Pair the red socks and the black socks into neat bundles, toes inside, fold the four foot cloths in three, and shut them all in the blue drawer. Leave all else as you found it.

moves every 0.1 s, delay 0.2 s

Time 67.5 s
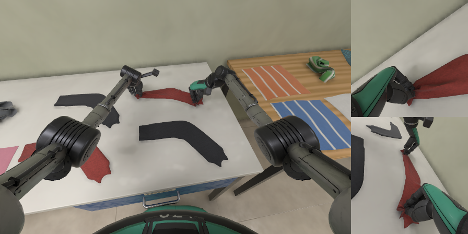C552 R525635383500600500418500558000t512539624i522548625m502551626r488547622l472549609e562575291 L451637396500600501532500405000t516462625i521448626m504450625r488453622l473451609e441575290 E500549

Rt508539479
Lt505457476m501511494
hold
Rm504487493
Li497524488
Rt508539478
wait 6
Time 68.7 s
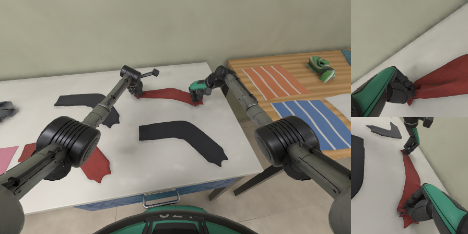C552 R525636383500600500418500558000t512539624i522548625m501551626r488547622l472549609e562575291 L451637396500600501532500405000t516462625i522448626m503450625r488453622l473451609e441575290 E500549

hold
R501497500 L500497500
R500491501 L500491500
R499483501 L501483500
R498478500 L501477499m502510495
R497475498 L501474497
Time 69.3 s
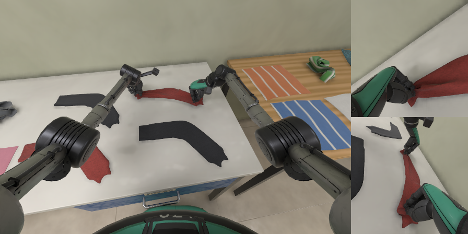C552 R525633383500600500418500558000t512539624i522547625m501551626r488547622l472549609e563575290 L451634395500600500532500405000t516462625i522448626m503450625r488453622l473451609e440576289 E500549

R496474497500501500500 L501473496
R497473495 L500472495499501500500
R497473492500501500500 L500471493499502500500e488501498
R497472488500502500500 L500471490500502500500e484501497
R497472484 L500472487500502500500e485502495
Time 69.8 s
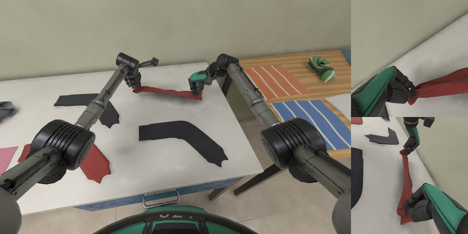C552 R524620381500600500419500559000t512539624i522547625m501551626r488547622l472549609e567576289 L452620393500600500531500405000t516462625i522448626m503451625r488453622l473451609e436577288 E500549

R498473482499501500500 L500473485e488502495
R498476480499501500500 L500474484499501500500
R498479480 L500477484499501500500
R498481481500501500500 L500480484
R499484483 L499484486500501500500
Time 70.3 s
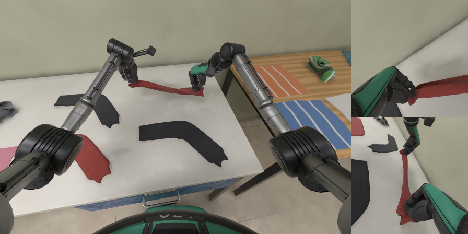C552 R523605372501600500421500561000t512539624i522547625m501551626r488547622l472549609e573580284 L452605385500600500528500404000t516462625i522448626m503451625r488453622l473451609e429578285 E500549

R499488485499501501500 L499487489
R500493491 L500493493499501500500
hold
hold
hold
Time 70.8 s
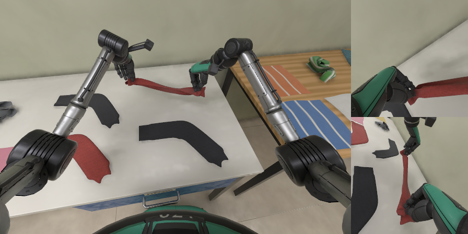C552 R522600366500600500422500562000t512539624i522547625m501551626r488547622l472549609e575582282 L452600381500600500527500404000t516462625i522448626m503451625r488453622l473451609e427579284 E500549

hold
hold
hold
hold
hold
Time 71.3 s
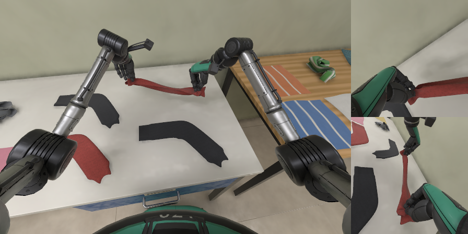C552 R522600366500600500422500562000t512539624i522547625m501551626r488547622l472549609e575582282 L452600381500600500527500404000t515462625i522448626m502450625r488453622l473451609e427579284 E500549

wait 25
Lt505457476
hold
hold
hold
hold
hold
hold
hold
hold
B500502500
B499506500
B498513500
B497520500
R497499499500500499500 B497527500
B496534500
B495540500
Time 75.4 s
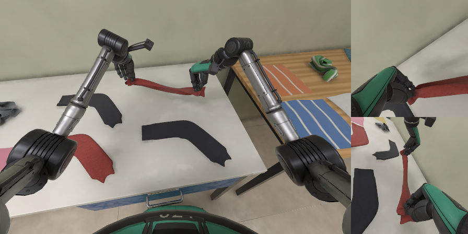C552 R522600366499600500422500562000t512539624i522547625m501551626r488547622l472549609e573582282 L452600381500600500527500404000t515462625i522448626m502450625r488453622l473451609e425579283 E500549

B494545500
B493549500
B492553500
B492556500
B493558500
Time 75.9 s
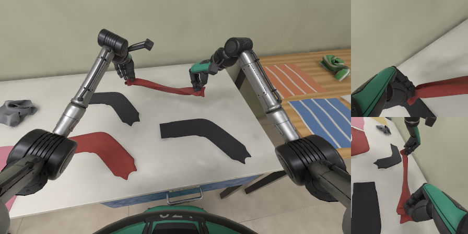C552 R522600366500600500422500562000t512539624i522547625m501551626r488547622l472549609e575581282 L452600381500600500527500404000t515462625i522448626m502450625r488453622l473451609e427579283 E500549

B492560500
B492560500
B492559499
B493558500
B492556500
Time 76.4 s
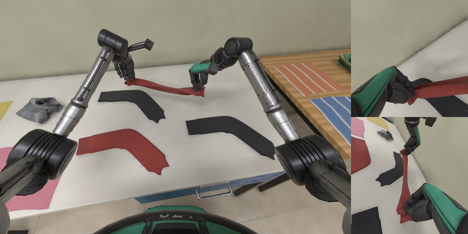C552 R522600366500600500422500562000t512539624i522547625m501551626r488547622l472549609e576581282 L452600381500600500527500404000t515462625i522448626m502450625r488453622l473451609e427579284 E500549

B493552500
B494548500
B494544500
B495538500
B496532500
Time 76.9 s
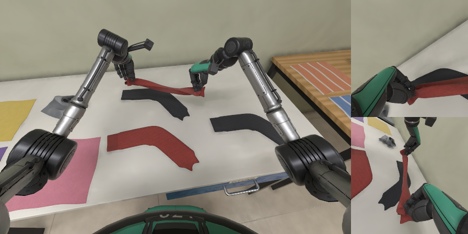C552 R522600366500600500422500562000t512539624i522547625m501551626r488547622l472549609e573581282 L452600381500600500527500404000t515462625i522448626m502450625r488453622l473451609e425579283 E500549

B497525500
B497519500
R502500500 B498512500
hold
hold
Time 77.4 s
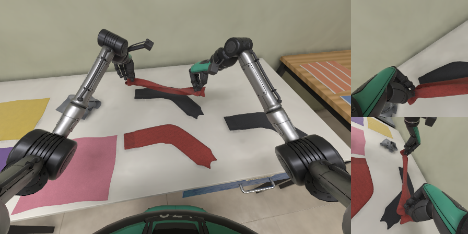C552 R522600366500600500422501562000t512539624i522547625m501551626r488547622l472549609e575581282 L452600381500600500527500404000t515462625i522448626m502450625r488453622l473451609e427579283 E500549

L502499500
hold
hold
hold
hold
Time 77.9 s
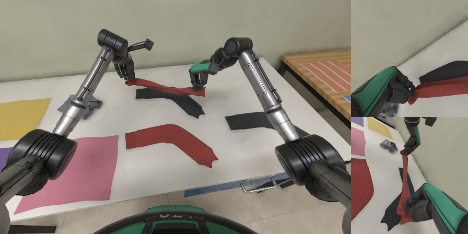C552 R522600366500600500422500562000t512539624i522547625m501551626r488547622l472549609e575581282 L452600380500600500527500404000t515462625i522448626m502450625r488453622l473451609e427579283 E500549

hold
hold
hold
hold
hold
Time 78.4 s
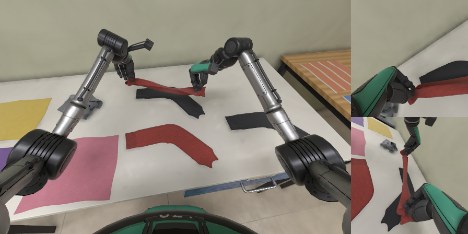C552 R522600366500600500422500562000t512539624i522547625m501551626r488547622l472549609e575581282 L452600381500600500527500404000t515462625i522448626m502450625r488453622l473451609e427579283 E500549

hold
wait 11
R501502492 L502502492
R502504483 L503505483
R504506475 L504507475
R504507471 L504508470
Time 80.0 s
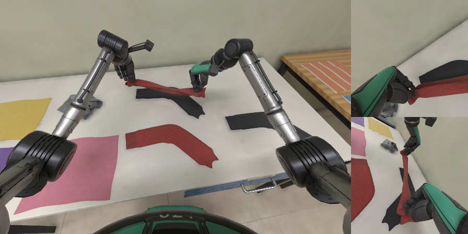C552 R523601362500600500422500562000t512539624i522547625m501551626r488547622l472549609e577583279 L453601377500600500527500404000t515462625i522449626m502450625r488453622l473451609e426581281 E500549

R504509467500501500500 L505510466500501500500
R505510465 L506511464
R505510464 L506511463
R505509464 L506511463
R505509466 L506511465
